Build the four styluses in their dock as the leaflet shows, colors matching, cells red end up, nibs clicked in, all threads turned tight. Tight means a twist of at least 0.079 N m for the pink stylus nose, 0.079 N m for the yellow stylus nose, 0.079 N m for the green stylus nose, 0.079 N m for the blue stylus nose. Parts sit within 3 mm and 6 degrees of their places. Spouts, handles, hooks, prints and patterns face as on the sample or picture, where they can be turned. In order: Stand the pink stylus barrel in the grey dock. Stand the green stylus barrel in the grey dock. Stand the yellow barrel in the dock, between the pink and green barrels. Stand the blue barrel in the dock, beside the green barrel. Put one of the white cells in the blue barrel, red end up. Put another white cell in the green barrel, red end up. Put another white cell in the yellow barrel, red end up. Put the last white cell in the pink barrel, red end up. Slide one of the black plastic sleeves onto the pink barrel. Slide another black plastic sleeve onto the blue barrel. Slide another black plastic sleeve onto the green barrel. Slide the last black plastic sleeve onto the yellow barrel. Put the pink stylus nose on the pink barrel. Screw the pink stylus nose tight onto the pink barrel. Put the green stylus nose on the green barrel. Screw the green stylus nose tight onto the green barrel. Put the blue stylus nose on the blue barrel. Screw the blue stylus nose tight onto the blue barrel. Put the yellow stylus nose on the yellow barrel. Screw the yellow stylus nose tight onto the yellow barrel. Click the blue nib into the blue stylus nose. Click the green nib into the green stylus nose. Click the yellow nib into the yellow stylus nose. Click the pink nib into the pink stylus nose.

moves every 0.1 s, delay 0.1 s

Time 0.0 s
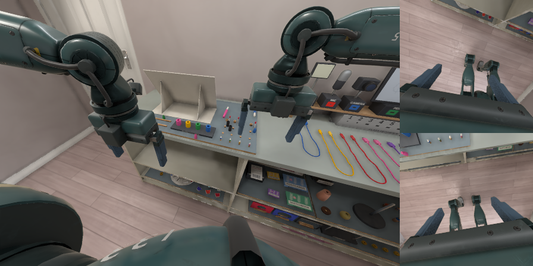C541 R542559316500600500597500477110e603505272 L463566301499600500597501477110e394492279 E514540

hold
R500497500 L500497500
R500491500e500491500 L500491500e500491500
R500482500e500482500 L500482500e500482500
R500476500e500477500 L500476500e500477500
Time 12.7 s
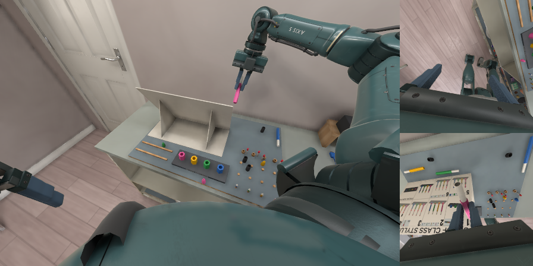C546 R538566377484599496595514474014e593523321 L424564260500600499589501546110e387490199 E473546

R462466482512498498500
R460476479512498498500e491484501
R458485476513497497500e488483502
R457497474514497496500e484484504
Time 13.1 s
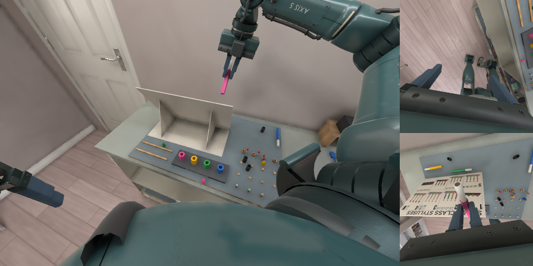C546 R523552370486598514596517479014e591516321 L424564260500600499589501546110e387490199 E473546

R457508475514497495500
R459518478514497495500
R462527480514497494500
R464534483515497495500
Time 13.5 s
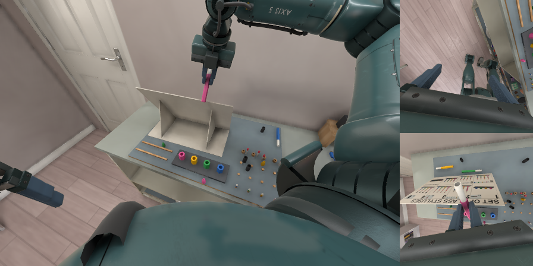C546 R504554359492594534598513487014e582510324 L424564260500600499589501546110e387490199 E473546

R467537485515497495500
R471540486515496495500
R473542487515495496500e455504511
R476544487515494496500
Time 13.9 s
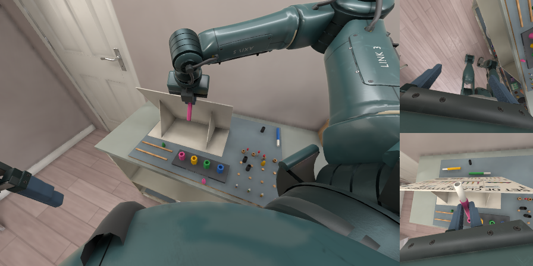C546 R490570352497584554600507494014e565509330 L424564260500600499589501546110e387490199 E473546

R479544485516494497500
R483544483516494498500
R487543482517494498500
R492538481516493499500
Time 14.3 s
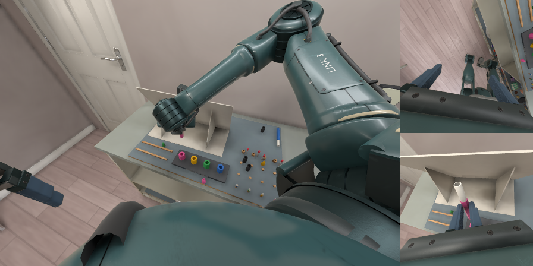C546 R480591345494567574600502505014e538519334 L424563260500600499589501546110e387490199 E473546

R497530481514493500500
R502521485511495500500
R503514489507496500500
R502508494504497500500
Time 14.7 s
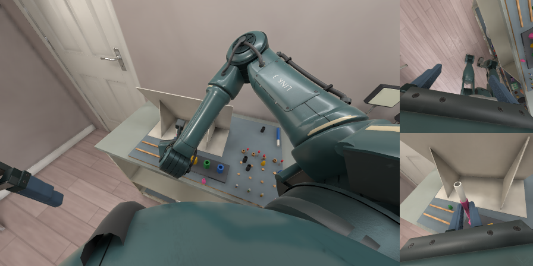C546 R479603337488552585599500514014e526528333 L424563260500600499589501546110e387490199 E473546

R501503497
hold
hold
R500500501
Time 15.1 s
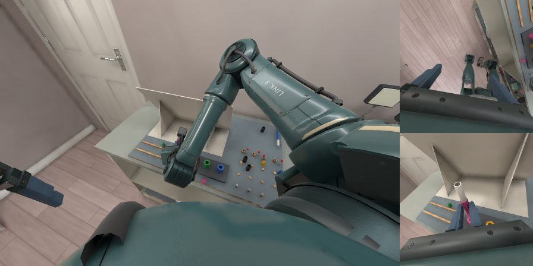C546 R479604336486550586599500516014e525529333 L424564260500600499589501546110e387490199 E473546

R500502501
R500505500
R500507499
R500507500
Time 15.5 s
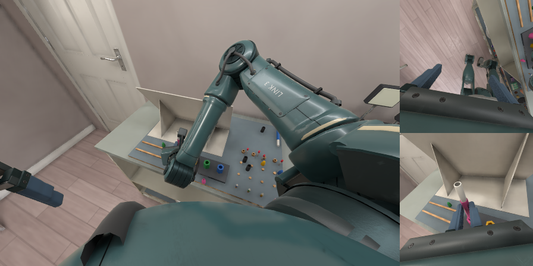C546 R479606336486550586599500516014e524530333 L424564260500600499589501546110e387490199 E473546

R500506500
R500506500
R500508500
R500510500
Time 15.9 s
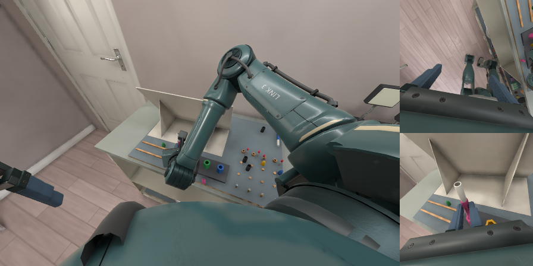C546 R479609336486550585599500516014e523533333 L424564260500600499589501546110e387490199 E473546

R500511500
R500511500
R500511500
R500509500
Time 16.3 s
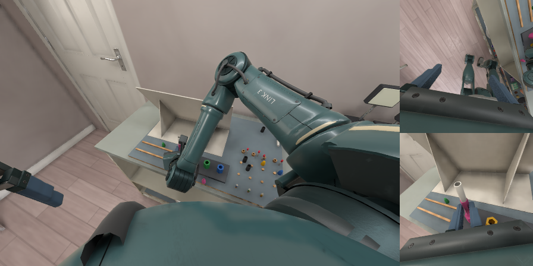C546 R479613336486550586599500516014e522535333 L424564260500600499589501546110e387490199 E473546

R500506500
hold
hold
R500500500500500500514
hold
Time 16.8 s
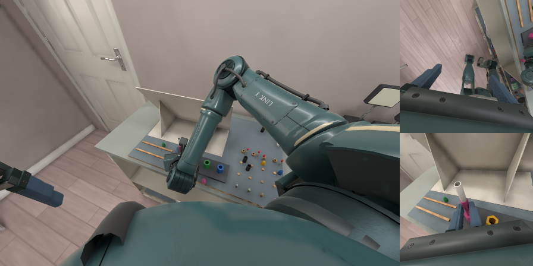C546 R479615336486550586599500516014e521537332 L424564260500600499589501546110e387490199 E473546

hold
hold
R500499501
R499490504499500501500
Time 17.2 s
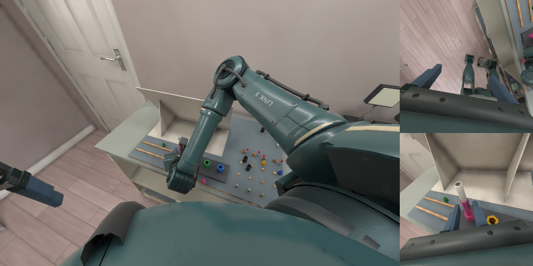C546 R479615336486550586599500516028e521537332 L424564260500600499589501546110e387490199 E473546

R498478508498499501500
R497464512497498502500
R497453516495497503519
R498449517494497503500
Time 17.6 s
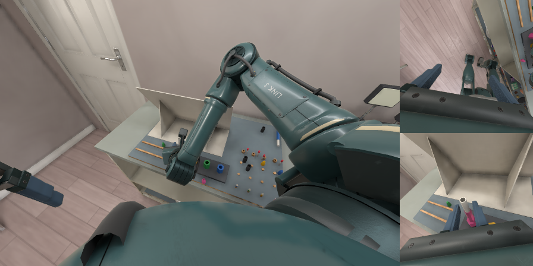C547 R478607339484552584598502518028e527529334 L424564260500600499589501546110e387490199 E473546

R499449517494497503500
R502450518492499503500
R506451520491501504500
R513452519490504505500
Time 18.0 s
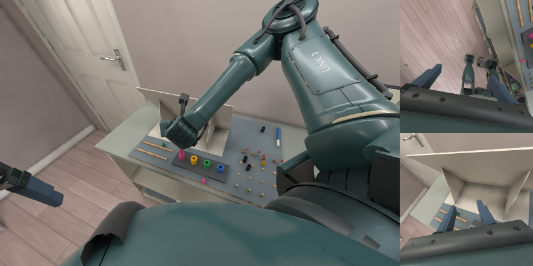C546 R478584347478559578597508521047e546511332 L424564260500600499589500546110e387490199 E473546

R520454515489507505500
R526459510488510506500e545486484
R530466507488512506500e540492484
R531476507488513506500e535499487
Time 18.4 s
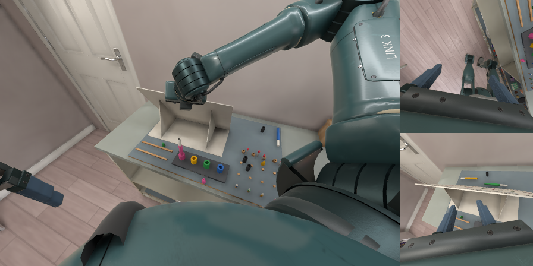C546 R486565353480570569598519509047e567503326 L424564260500600499589500546110e387490199 E473546

R530486508487513505500
R527494512487514505500
R526501515488514505500
R524506517488514505500
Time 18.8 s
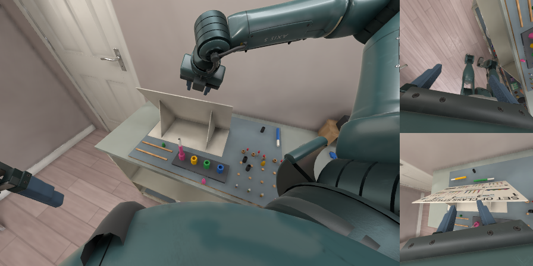C546 R499558357486580558595526485047e581504322 L424564260500600499589500546110e387490199 E473546

R522509518488514506500
R521512519488514506500
R521515520488514506500
R520517521489514506500e507510500
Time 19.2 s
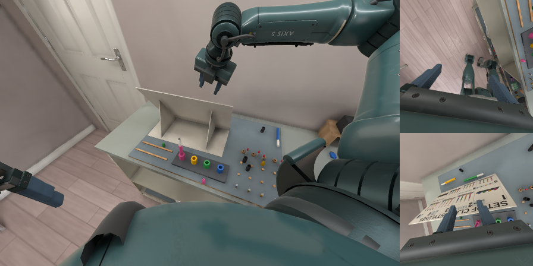C546 R509561365490589545587529461047e587510321 L424564260500600499589500546110e387490199 E473546

R518519521490514507500e506509500
R516520521490514507500
R515521520490514508500
R512521520490514508500
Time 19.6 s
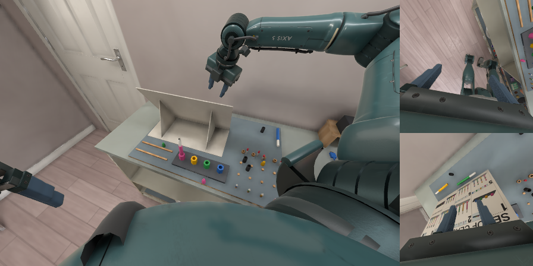C546 R518571375488595530572529437047e590516322 L424564260500600499589500546110e387490199 E473546

R510521520491515509500
R506521520492514509500
R504521519492514510500
R501521519492514510500
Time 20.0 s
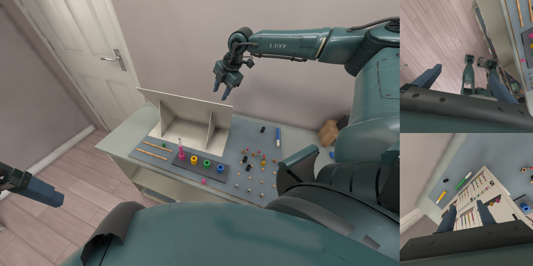C546 R521579383482596521555527421047e589520324 L424564260500600499589501546110e387490199 E473546

R499522519493514511500
R497523518494514511500
R496524517494514511500
R494526516494514512500
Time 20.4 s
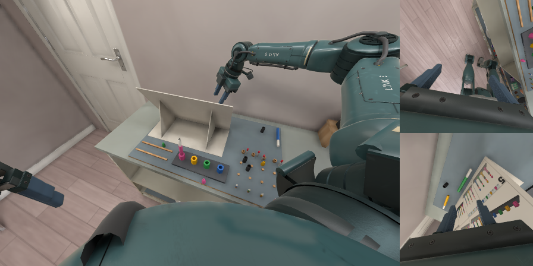C546 R521589391470594515532525409047e586525326 L424564260500600499589501546110e387490199 E473546

R494527514494514512500
R493529512494514512500
R492530512495514512500
R492531511495515511500e492517504
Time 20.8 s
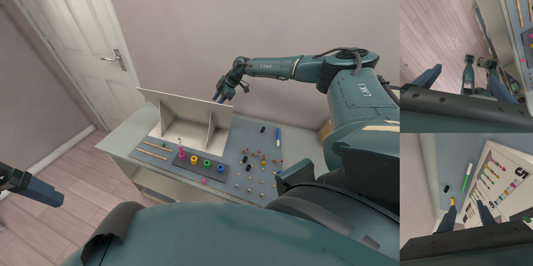C546 R518601397457589514508519402047e583533329 L424564260500600499589501546110e387490199 E473546

R492532511494515511500e490519504
R491533511495515511500e489522505
R490534511495515510500
R490530510496513508500
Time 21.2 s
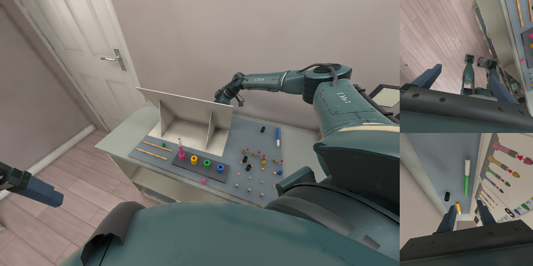C546 R514616402445582518481509402047e577544332 L424564260500600499589501546110e387490199 E473546

R491525509497511507500
R492518507497508505500
R494513505498505503500
R497507503499503501500
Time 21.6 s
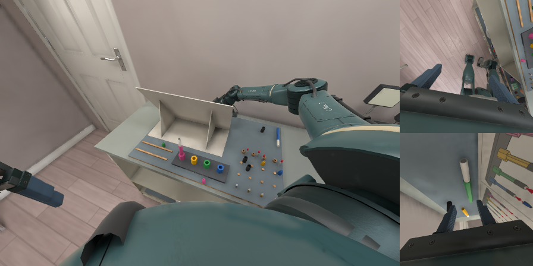C547 R511626405441578522467501406047e573551332 L424564260500600499589501546110e387490199 E473546

hold
hold
hold
R500510500
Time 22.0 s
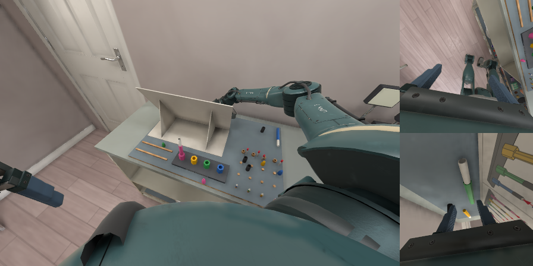C546 R510627406441577523464500407047e572552333 L424564260500600499589501546110e387490199 E473546

R499519500
R499518499
R500510500
R500504500
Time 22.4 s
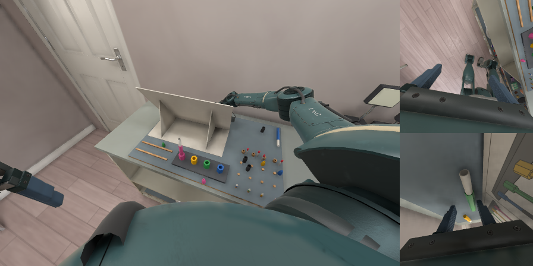C547 R510633406441577523464500407047e569556332 L424564260500600499589501546110e387490199 E473546

hold
hold
R500500500500500500460
R500500500500500501460
R500500500500500501460
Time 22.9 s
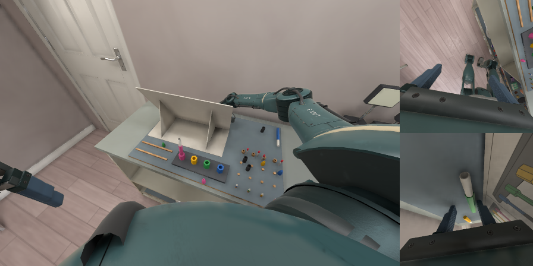C546 R510634406441577523465500407041e569557332 L424564260500600499589501546110e387490199 E473546

R501501500500500500463
hold
R500500500
hold
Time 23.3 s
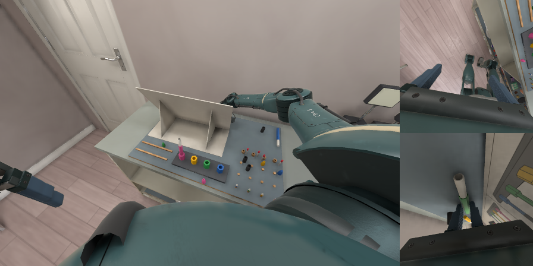C546 R510634406440577523464500407015e569557332 L424564260500600499589501546110e387490199 E473546

hold
R500496500
R500489500
R502480497500498499500
R506472491501495498500
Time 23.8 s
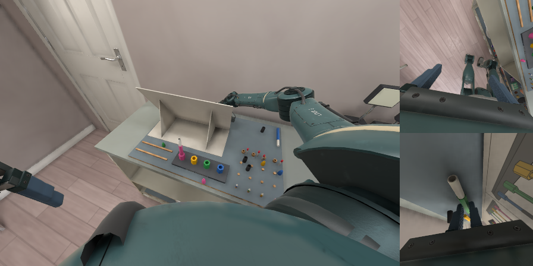C547 R510631406440577522465500406014e571554332 L424564260500600499589501546110e387490199 E473546

R510465485501492497500
R512458480501490495500
R512454477501489494500
R510453476501489494500e523468490 Le500500500
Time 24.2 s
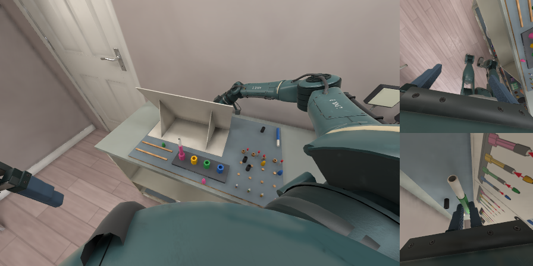C547 R514615399443580517476504403014e583541329 L424564260500600499589501546110e387490199 E473546

R509453476501489494500
R507453476501490493500
R505454476501490491500
R503453475502491490500
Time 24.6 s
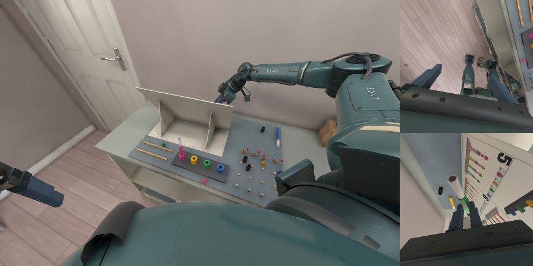C546 R518595389449585511492508401014e591530324 L424564260500600499589501546110e387490199 E473546

R502454475503492490500
R502454475503492489500
R500455475504493488500e501478494
R498456474505493488500e498476495
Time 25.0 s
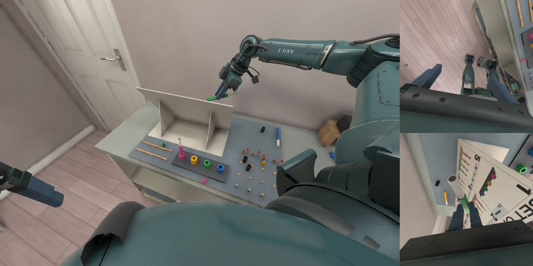C546 R519577380460591510504512401014e594525321 L424564260500600499589501546110e387490199 E473546

R496458471505493487500
R494462468505493486500
R492470466505492485500
R491481466505492484500
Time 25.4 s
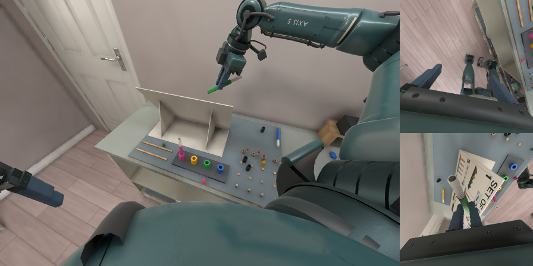C546 R517559367476596515517519403014e593515319 L424564260500600499589501546110e387490199 E473546

R491493469505493484500
R491506472504494484500
R492517475504494483500
R493527476504495483500e473486508
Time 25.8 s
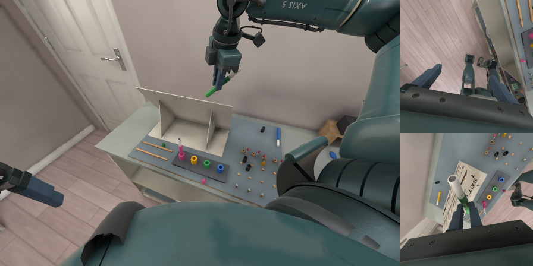C546 R513555354498598521532520407014e586507320 L424564260500600499589501546110e387490199 E473546

R494533478504495483500e470488509
R495539478504494483500e464493511
R495542478504494483500e459498513
R495543478504494484500e453501514
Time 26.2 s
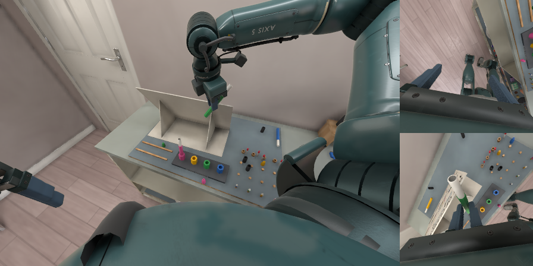C546 R510571342524593529546516412014e568502326 L424564260500600499589501546110e387490199 E473546

R495543479504495484500
R494543479504495483500
R494543480504495483500
R495543482505495484500
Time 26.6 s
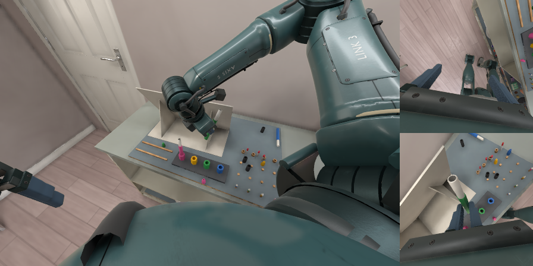C546 R508588334541583537555510417014e549505330 L424564260500600499589501546110e387490199 E473546

R497540483505495485500
R498534486505496488500
R499526490504497491500
R500518494502498493500
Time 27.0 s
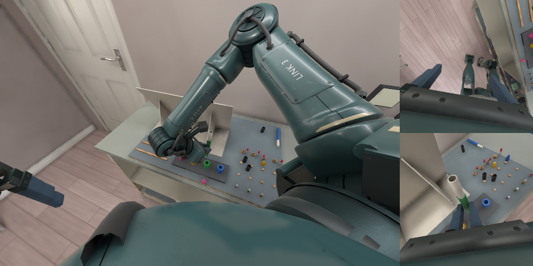C546 R507606326556568547562503422014e522520330 L424564260500600499589501546110e387490199 E473546

R501510497501499496500
R500505498
R500501499
R500500500500500500500
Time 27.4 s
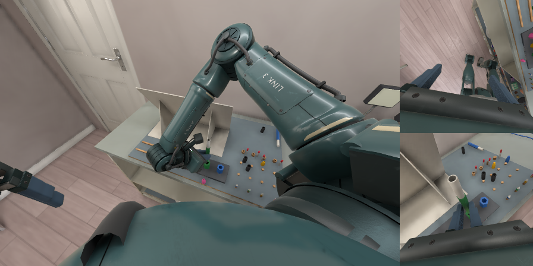C546 R507610325559564549563501423014e519522329 L424564260500600499589501546110e387490199 E473546

hold
R500501500500498500500
R500502500500494500500
R500504500500494500500
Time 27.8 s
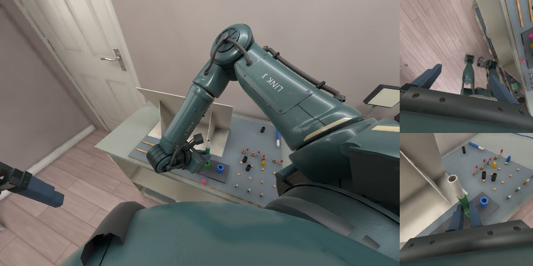C547 R507611325557564551566501425014e518523329 L424564260500600499589501546110e387490199 E473546

R500504500500497500500
R500504500e496500498
R500504500
R500505500
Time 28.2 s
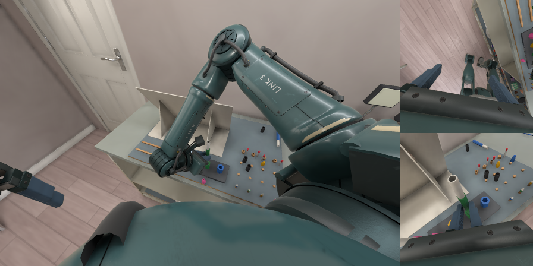C547 R507612325556564553568501427014e517523329 L424564260500600499589501546110e387490199 E473546

R500507500
R500508500
R500510500
R500511500
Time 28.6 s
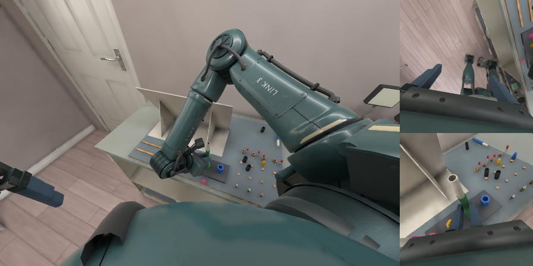C546 R507615325556564553568501427014e516525329 L424564260500600499589501546110e387490199 E473546

R500511500
R500511500
R500510500
R500506500
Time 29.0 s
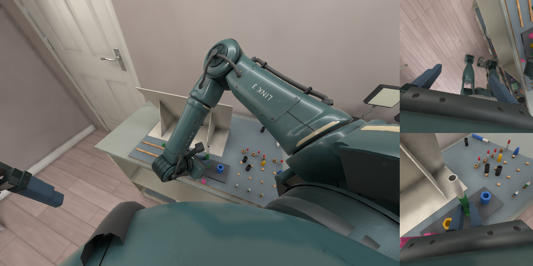C546 R507621325556564553568501427014e515529329 L424564260500600499589501546110e387490199 E473546

hold
hold
hold
R500500500500500500514
hold
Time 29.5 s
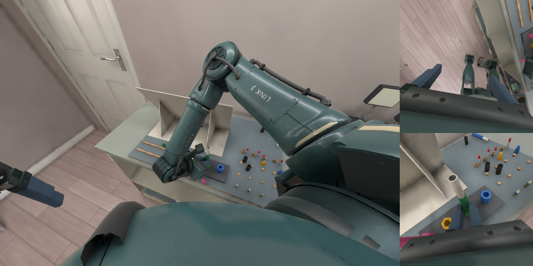C546 R507621325556564553568501427016e514530329 L424564260500600499589501546110e387490199 E473546

hold
hold
R498496498
R494488494
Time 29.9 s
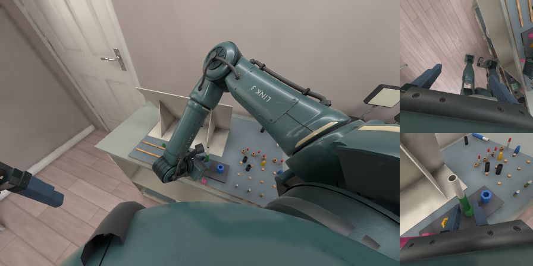C546 R507621325556564553568501427028e514530329 L424564260500600499589501546110e387490199 E473546

R492475489500502500500
R494463485500505500500
R501457484500508500500
R512456486500510499500
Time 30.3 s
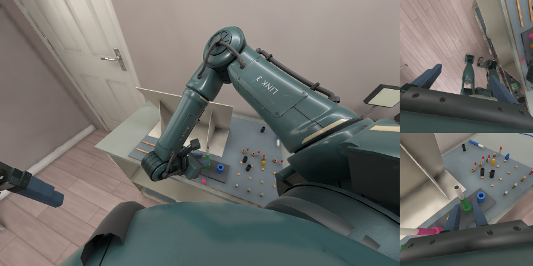C546 R504609320558565550565501424028e514523328 L424564260500600499589501546110e387490199 E473546

R522458490500513499500
R530462493500515500500
R537467496500517500500
R542473499500518499500
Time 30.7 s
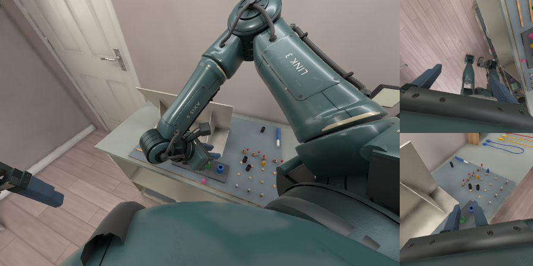C546 R515591316566565537549501413028e525512329 L424564260500600499589500546110e387490199 E473546

R540484501500516499500e543487502
R535494502500513500500e537493501
R525503502500509500500
R514509502500505499500
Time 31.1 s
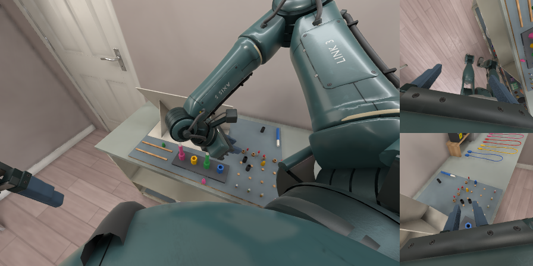C546 R531586316573565522528501404028e544506330 L424564260500600499589500546110e387490199 E473546

R506509501500503499500
R502505500
hold
hold
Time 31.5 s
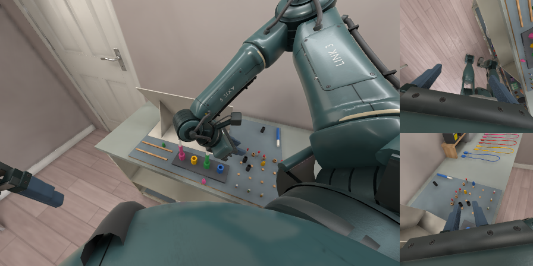C547 R533588317574564519524500403028e547508331 L424564260500600499589501546110e387490199 E473546

R499500500
hold
hold
B500501497
B500504491
